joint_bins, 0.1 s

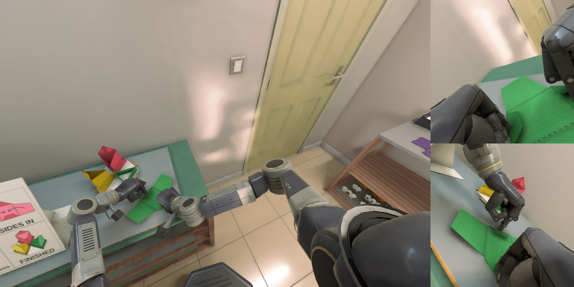R joints 12 56 -111 89 -4 -46 87, 429 134 26, 19 25 -95, 77 56 30, 0, tips 21 44 81, 17 50 125, 6 44 74, -10 40 66, -22 39 59. L joints 42 14 -22 83 57 -71 -62, 517 223 29, 21 -27 -94, -76 56 -33, 0, tips 21 -44 80, 18 -44 123, 6 -43 75, -10 -40 66, -22 -39 59. Torso joints 589. Base. Camera 112 -19 674, 70 -17 -70, -23 -97 0

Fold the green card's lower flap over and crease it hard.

128 128 128 128 128 128 128 0 128 128 128 128 128 128 128 128 128 128 128 128 128 128 128 128 128 128 126 128 129 126 0 128 128 128 128 128 128 128 128 128 128 128 128 128 128 128 128 128 128 128
